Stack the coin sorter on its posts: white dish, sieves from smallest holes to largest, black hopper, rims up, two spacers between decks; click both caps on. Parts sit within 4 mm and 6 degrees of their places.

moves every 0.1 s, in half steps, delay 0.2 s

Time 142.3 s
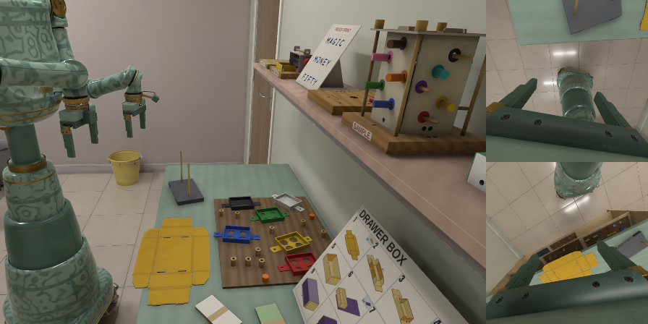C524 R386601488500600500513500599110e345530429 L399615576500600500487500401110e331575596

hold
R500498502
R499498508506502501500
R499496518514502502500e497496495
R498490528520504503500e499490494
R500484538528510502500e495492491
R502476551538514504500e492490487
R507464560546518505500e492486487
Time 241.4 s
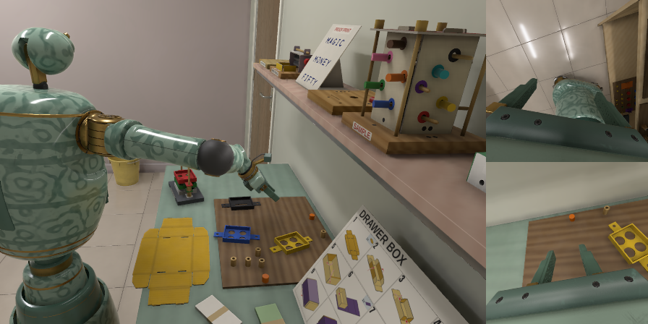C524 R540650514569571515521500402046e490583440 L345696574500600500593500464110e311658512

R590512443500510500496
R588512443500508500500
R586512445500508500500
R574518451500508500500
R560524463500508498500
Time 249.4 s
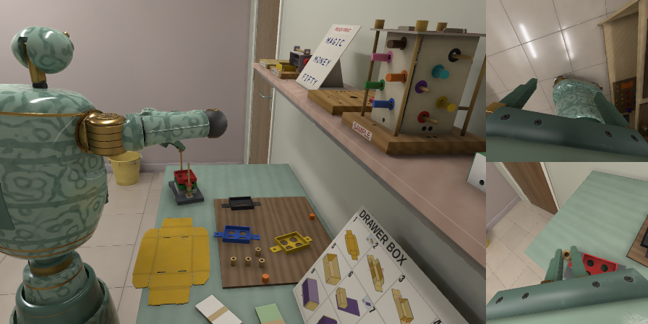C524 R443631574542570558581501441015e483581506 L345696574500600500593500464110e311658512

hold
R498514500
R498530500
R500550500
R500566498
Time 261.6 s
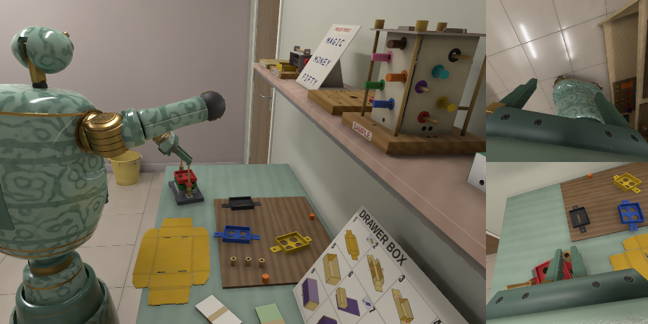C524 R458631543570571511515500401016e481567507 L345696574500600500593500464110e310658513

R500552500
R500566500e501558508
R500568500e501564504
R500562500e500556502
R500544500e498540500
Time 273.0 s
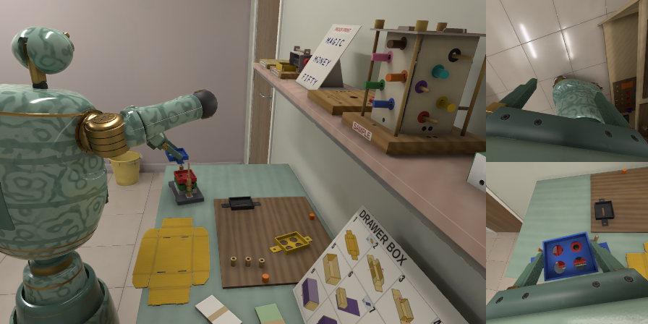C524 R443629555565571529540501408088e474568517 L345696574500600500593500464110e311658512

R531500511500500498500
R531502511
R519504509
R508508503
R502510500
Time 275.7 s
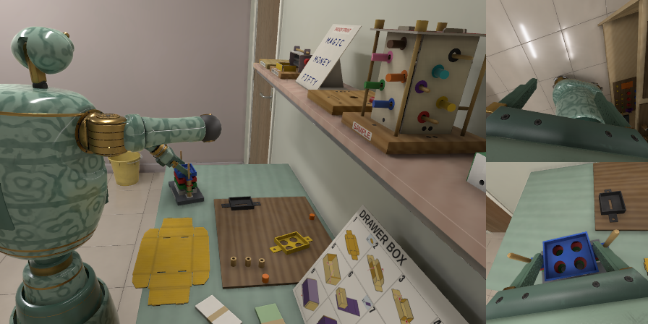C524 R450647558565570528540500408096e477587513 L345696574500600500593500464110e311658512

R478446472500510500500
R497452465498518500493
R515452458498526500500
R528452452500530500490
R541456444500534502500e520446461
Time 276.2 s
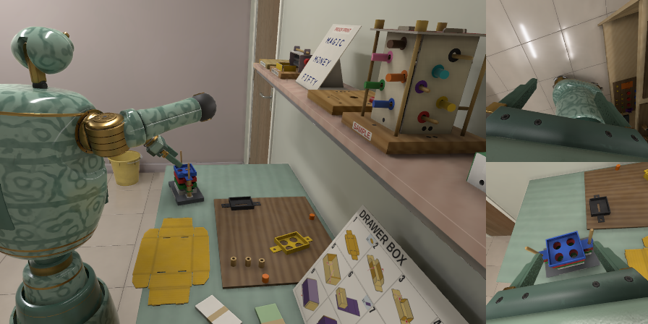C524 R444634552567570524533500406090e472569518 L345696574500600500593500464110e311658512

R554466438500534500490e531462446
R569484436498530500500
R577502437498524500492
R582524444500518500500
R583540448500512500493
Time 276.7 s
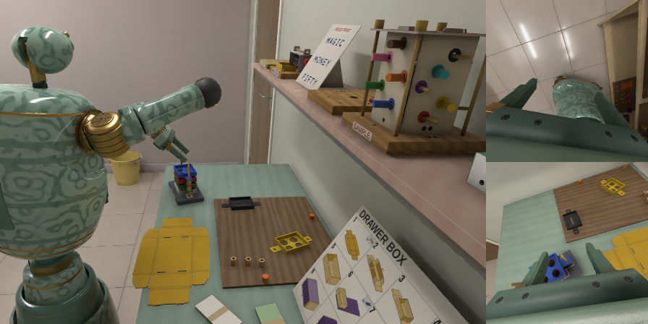C524 R457624537571570504505500400070e479557506 L345696574500600500593500464110e311658512

R581546446500510500500e548568400
R574546439500510498495e538566397
R566544429500514498500e524556400
R561542422498518500497e514550397
R552536413498522500500e506538396
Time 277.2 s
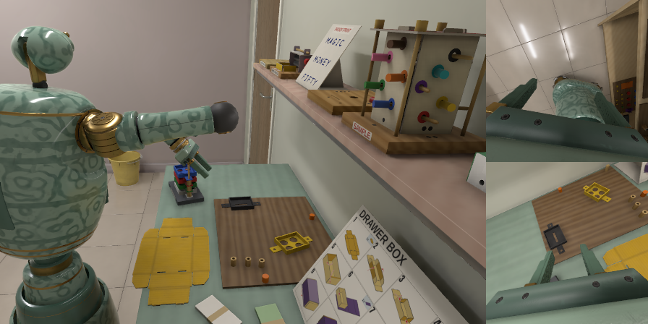C524 R479634521571571495492500400050e492571480 L345696574500600500593500464110e311658512

R545532406500526498500
R535528404500528498500
R530524401500528500497
R526522397500530500500
R526520397500530500500e468510406
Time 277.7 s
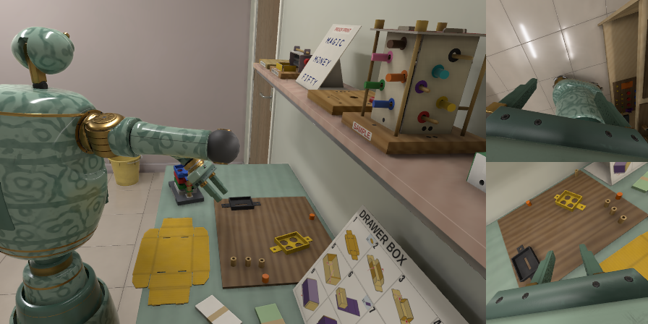C524 R493644497568570479471500404047e493581452 L345696574500600500593500464110e311658512

R524520398500530500500e465498414
R524520398500530498497e459492423
R524522398498530500500e459490429
R524522400500530500500e456492434
R520524414500526500500e462496447
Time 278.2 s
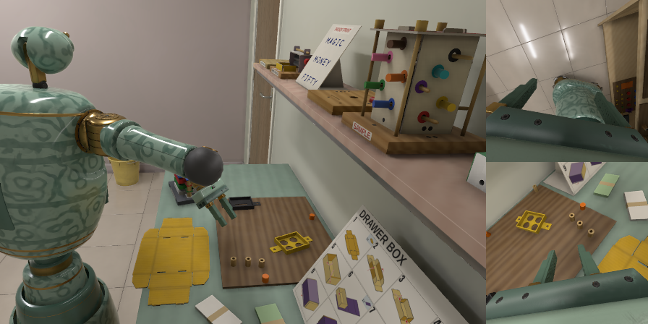C524 R500651469559571461445501417041e483583425 L345696574500600500593500464110e311658512

R515528429500520500500e472500469
R511528457500512500500e488500486
R505524481500506500500e500502500
R501514494e503502505
R498506500
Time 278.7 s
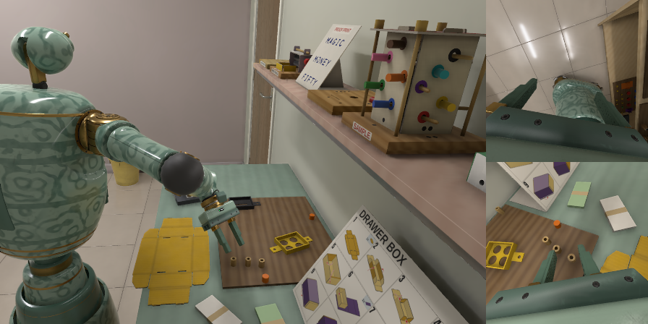C524 R505658448549571449428500430041e475582413 L345696574500600500593500464110e311658512

hold
hold
R500500500
hold
R500502500500500500490
R500510500
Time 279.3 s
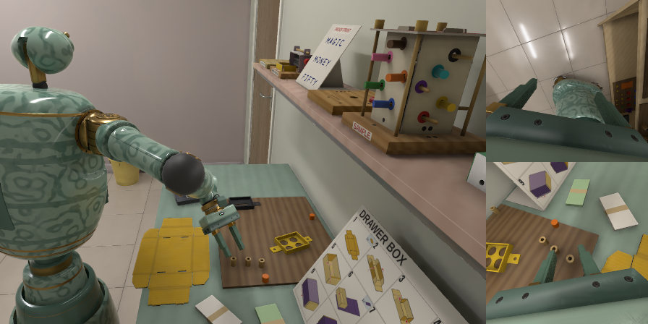C524 R505660448549571449428500431041e475582414 L345696574500600500593500464110e311658512

R498518498500500500496e512498516
R498526498e520492527
R500532500500500500500e525492534
R500528500e521496532
R498518500e513498520
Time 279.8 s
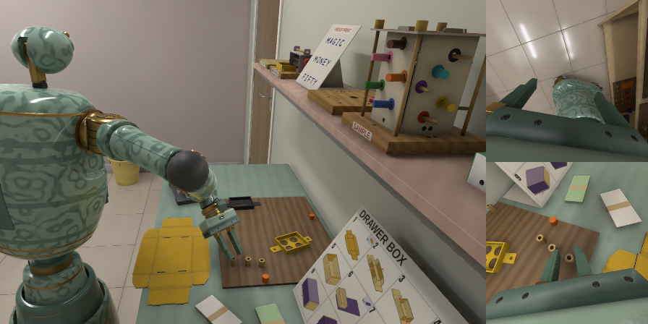C524 R505664447549571449428500431027e478581418 L345696574500600500593500464110e311658512

R498508500
R500502500
hold
R500498500500500500473
hold
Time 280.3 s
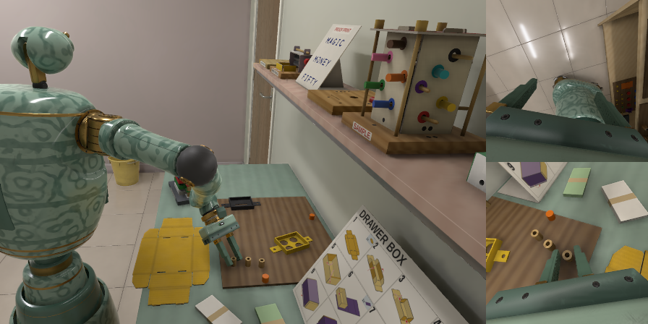C524 R505669447549571449428500431027e481581422 L345696574500600500593500464110e311658512

hold
hold
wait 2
R500492500
R500482500
R500464502
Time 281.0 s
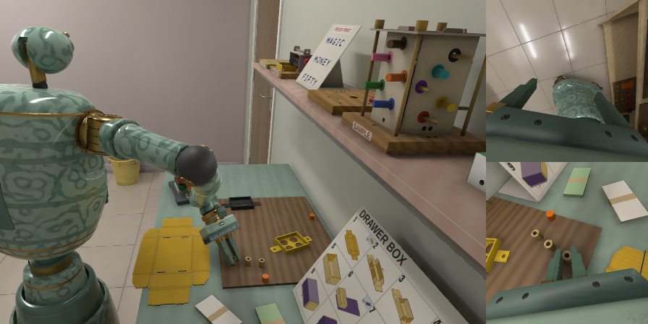C524 R505669447549571449428500431015e481581422 L345696574500600500593500464110e311658512

R501450506500496500500
R505452519500490500500
R509460536498486500500
R514470555498478500500e508510511
R517478570500472498500
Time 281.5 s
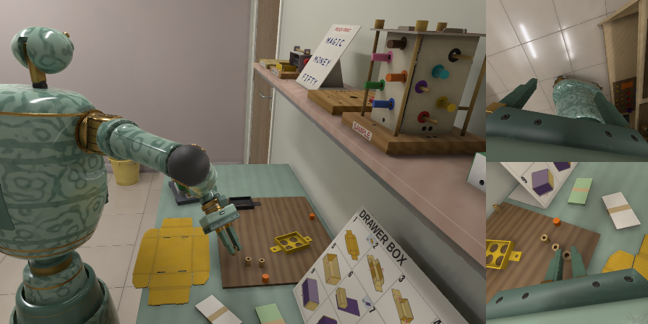C524 R505659450551571451430500428015e477578417 L345696573500600500593500464110e311658512

R517476584502468498500
R514470591500464500500
R507466596500466500500
R501464599500468500500
R495460598500470500500
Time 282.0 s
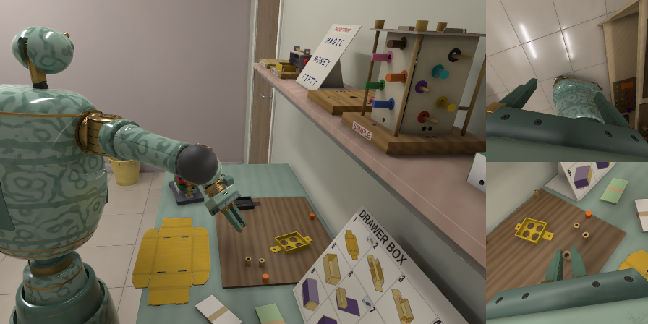C524 R510651470562571466452500412015e482580424 L345696574500600500593500464110e311658512

R489456595500472500500
R481454592500476500500
R476452591502480500500
R470454588502480498500
R464456587500478498500
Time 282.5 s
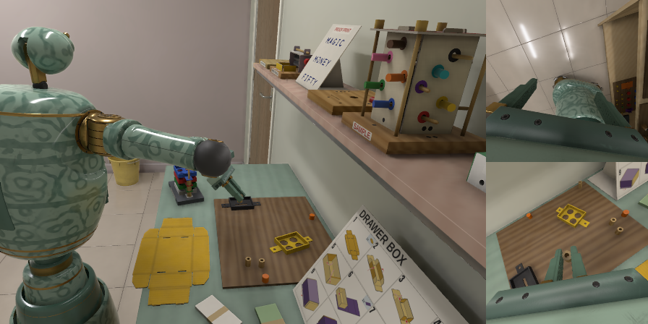C524 R508640497569571484477499403015e489582438 L345696574500600500593500464110e311658512

R456458586500476500500e514490579
R450462585500474500500e513484575
R441470582500470500500e506484578
R435476579500466500500
R432482574502466500500
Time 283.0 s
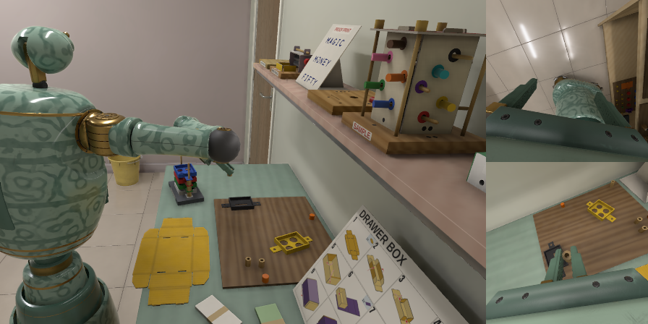C524 R497628521571570499499500400015e494580459 L345696574500600500593500464110e311658512

R427488567502466502500
R425492563500464502500
R424496559500464500500
R424498557500464500500
R424498557500464500500
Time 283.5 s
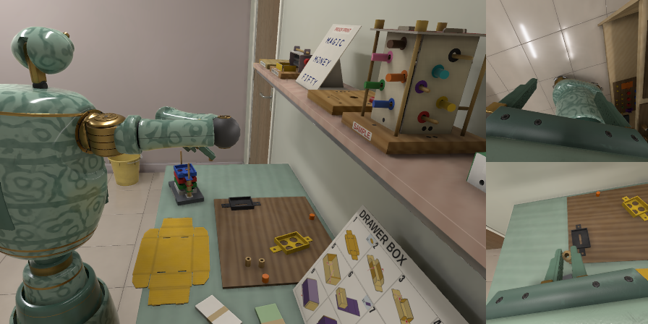C524 R479624540568570520528500404015e493578479 L345696574500600500593500464110e311658512

R427498555502464500500
R425498555502464502500
R427498555500464502500
R429500554500466500500
R436504547502470500500
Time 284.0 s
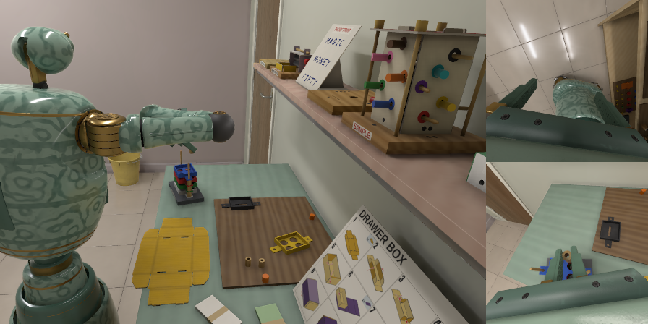C524 R456623557556570544562500421015e488580496 L345696574500600500593500464110e311658512

R447510538502474500500
R466516525502482500500
R484518514500492500500
R495514503
R498506500500498500500
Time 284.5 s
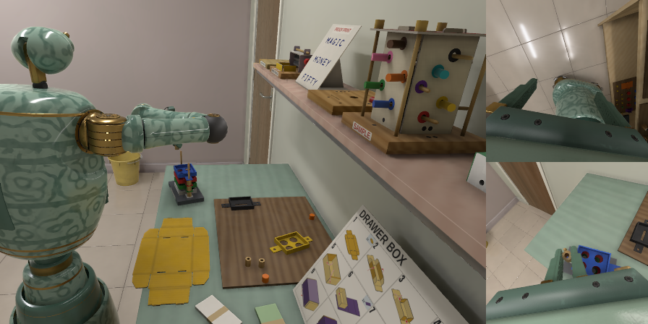C524 R441626569543570557580500439015e483586506 L345696574500600500593500464110e311658512

hold
hold
R507500509
R513500518
R517502521
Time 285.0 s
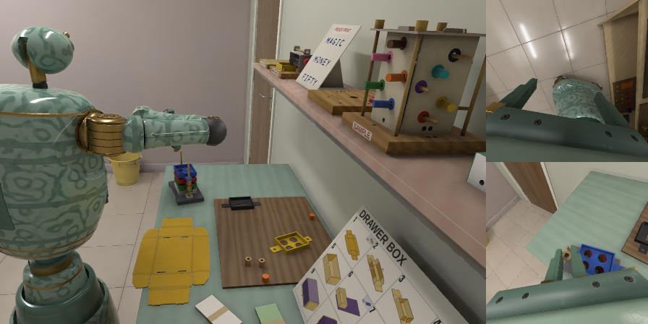C524 R440628569542570557581500441015e482587506 L345696574500600500593500464110e311658512

R517504521
R510504514
R503506505
R500512500
R500514500
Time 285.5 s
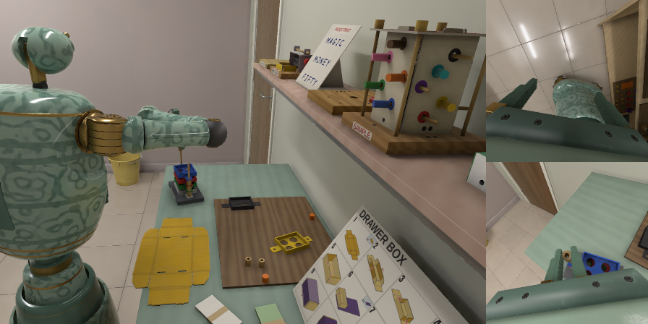C524 R444629575542571557581500441015e483589505 L345696574500600500593500464110e311658512

hold
hold
hold
R500510498
R500522498
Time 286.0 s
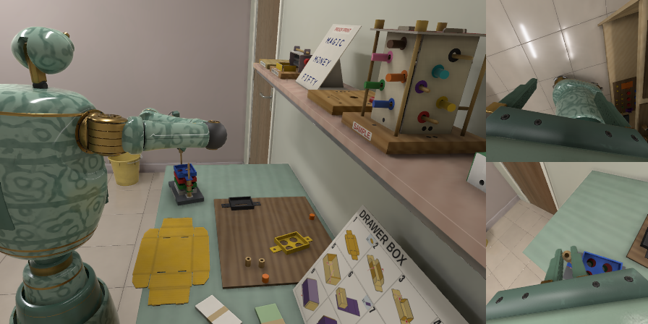C524 R444631575542571557581500441015e483590505 L345696574500600500593500464110e311658512

R500536500
R498548500
R500548498
R500540498
R498530498
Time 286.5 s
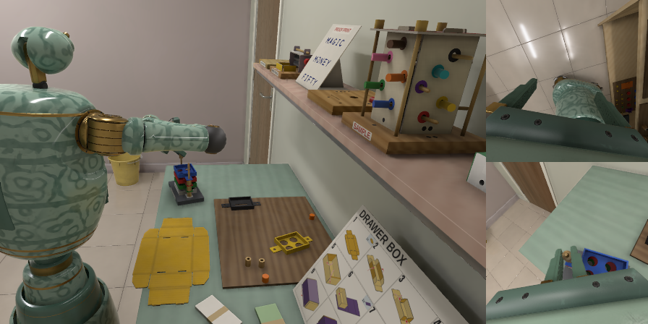C524 R444639575542571557581500441015e482595505 L345696574500600500593500464110e311658512

R498520500500500502510
R500508502500500502505
hold
hold
hold
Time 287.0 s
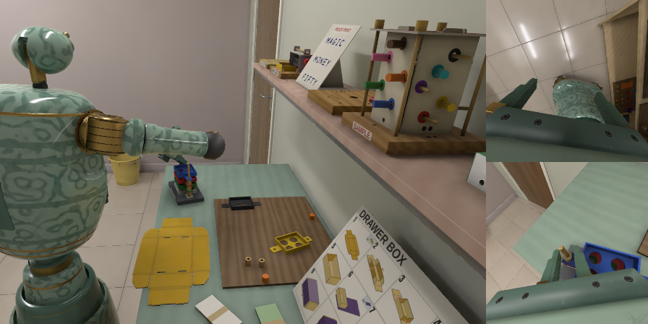C524 R444646575542571557580501441020e481599504 L345696574500600500593500464110e311658512

hold
R493486491
R488474484500500500503
R484462475
R485456467500502498500
R501462466500506498500
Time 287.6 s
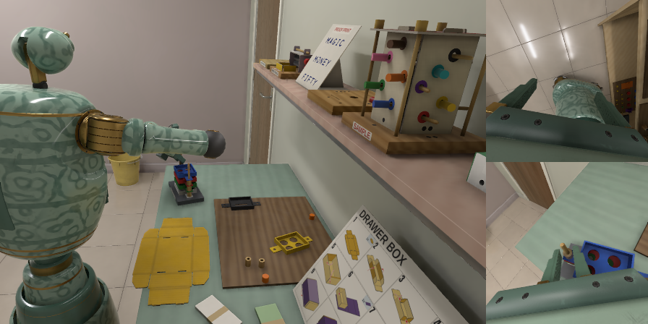C524 R442642572541571557581501441023e482598504 L345696574500600500593500464110e311658512

R523472469500512500500
R549480469500520500500
R570486466500526500500
R585488461500530500500
R592488454500532500503
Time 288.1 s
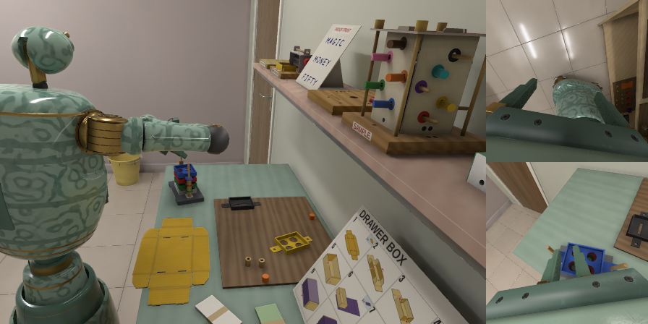C524 R448634564548570552573501432023e485593500 L345696574500600500593500464110e311658512

R590492445500534500500
R585496438498536500500
R578502431498536500500
R573506424500536500500
R566510415500536500500
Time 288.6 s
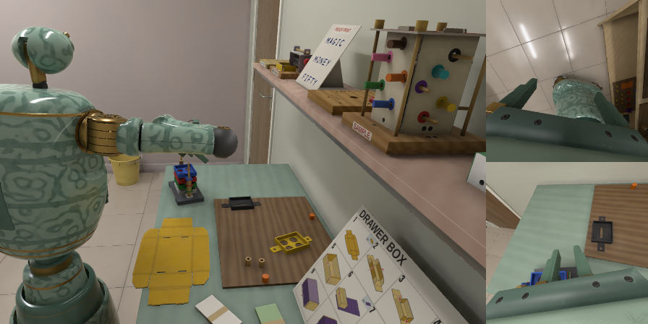C524 R472632549561571535548501413026e492588483 L345696574500600500593500464110e311658512

R556514412498536498503
R547518408498534498500
R541520405498534500500
R538522403500534500500
R536524402500532500503
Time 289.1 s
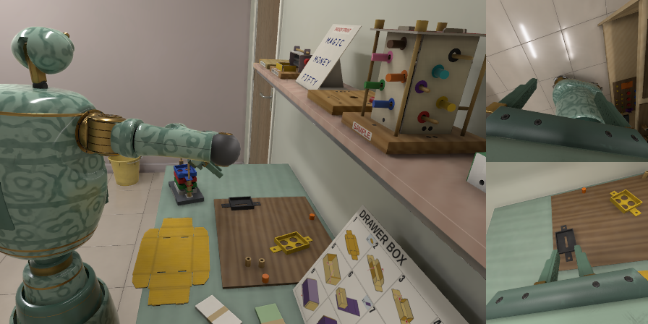C524 R487636528569571515520501402029e494586463 L345696574500600500593500464110e311658512

R534524402498532500500
R534524402498532500500
R534524402500532500500
R534524402500534500503
R534522402500534500500
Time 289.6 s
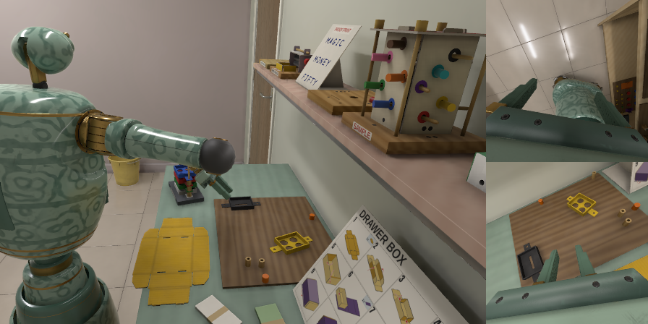C524 R497642501570571493489500401032e491583443 L345696574500600500593500464110e311658512

R534522402500532500500
R534524402498532500500e472484447
R533524404498532500503e472486449
R533522404500532500500
R533522406500530500500
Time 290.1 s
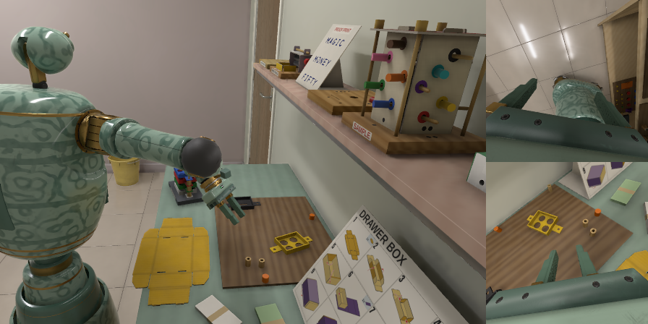C524 R508650471564571469456500410038e483577426 L345696574500600500593500464110e311658512

R527526419500526500500
R520530436500522500500
R512528459500514500500
R507524481500506500500
R501514494
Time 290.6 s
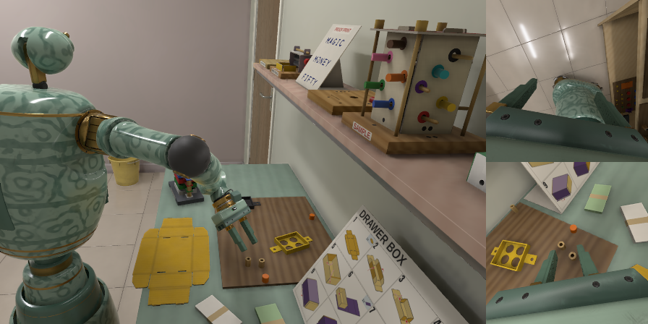C524 R515658449554571454435500424038e478573418 L345696574500600500593500464110e311658512

R500506500
hold
hold
hold
R498510500500500500493
R498522500500500500489e507512507
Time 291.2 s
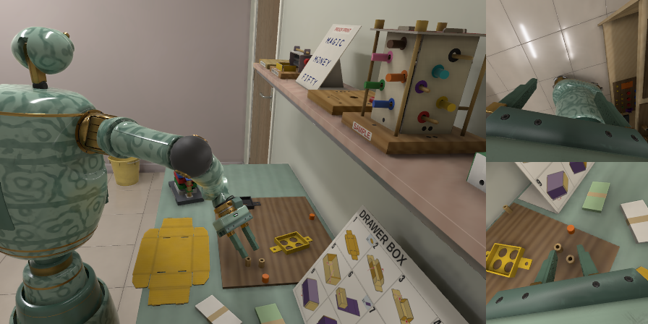C524 R516661448553571454434500425038e479574419 L345696574500600500593500464110e311658512

R498530500
R498532500
R498526502
R500518500
R498510500
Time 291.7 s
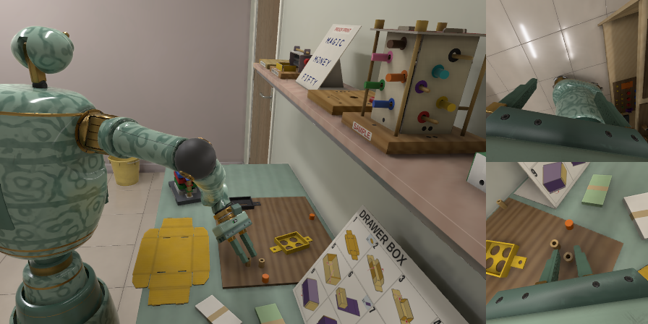C524 R516667448553571453434500425027e481576422 L345696574500600500593500464110e311658512

R498502500
hold
R500498500500500500473
hold
hold
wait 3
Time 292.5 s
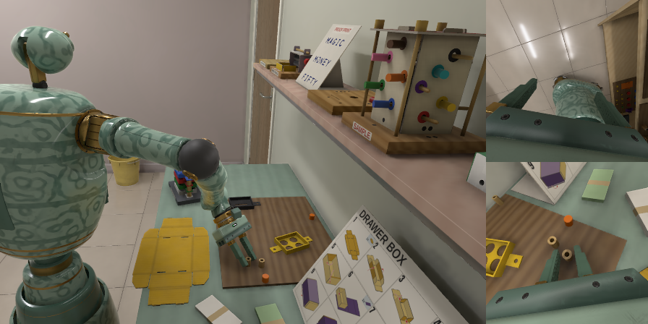C524 R516669448553571453434500425027e482577424 L345696574500600500593500464110e311658512

hold
hold
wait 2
R500492500
R500482500
R498466502500498500500
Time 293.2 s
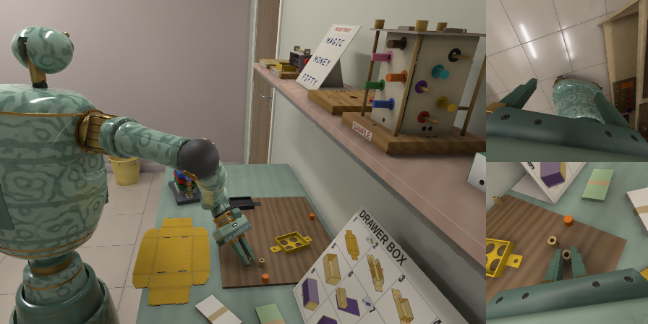C524 R516669448553571453434500425015e482577424 L345696574500600500593500464110e311658512

R497452506
R495450519500494500500
R490456537500490500500e495500495
R484464560498484500500e507510507
R479470580498480500500
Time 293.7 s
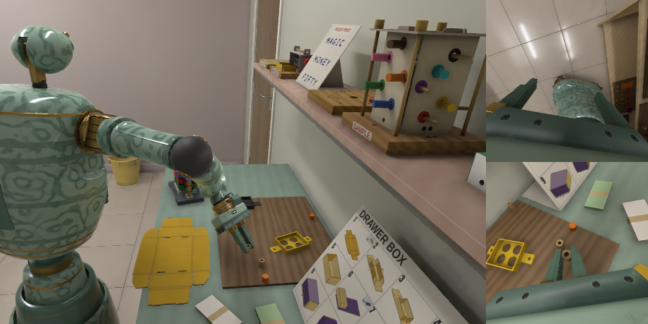C524 R515658451555571456437500422015e479574419 L345696574500600500593500464110e311658512

R476474589500476500500
R475474593500474500500
R475472595500474500500
R475472597500474500500
R475472597500474498500
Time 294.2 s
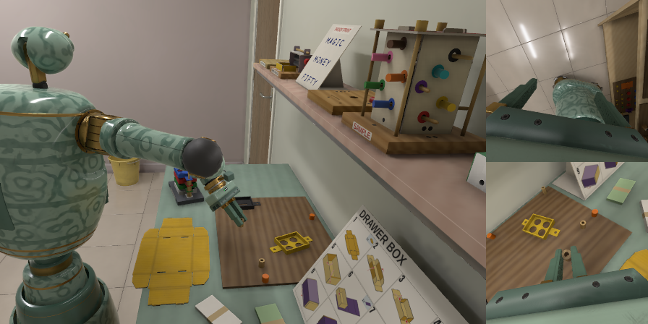C524 R509650474563571468455500411015e484578427 L345696574500600500593500464110e311658512

R473472595500476500500
R471470595502476500500
R469470592502474500500
R462470589500476500500
R454470586500476500500e511508583
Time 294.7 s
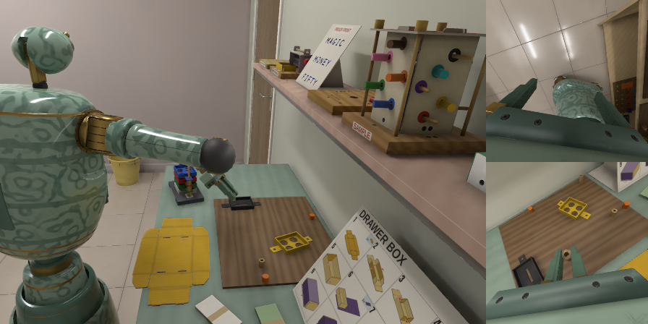C524 R501642501569571484478500403015e491583444 L345696574500600500593500464110e311658512

R445470582500478500500
R438470575500480500500
R431472568500482500500e496472601
R423472563502484500500e490446606
R417472554502486500500e477428610
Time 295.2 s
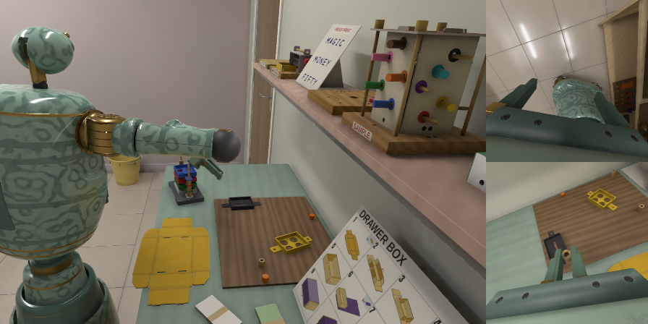C524 R486634524571571499499500400015e494585467 L345696574500600500593500464110e311658512

R412474545500488502500e465420608
R413474539500490502500
R416478535500492502500
R424486531500492502500
R437496525500492502500
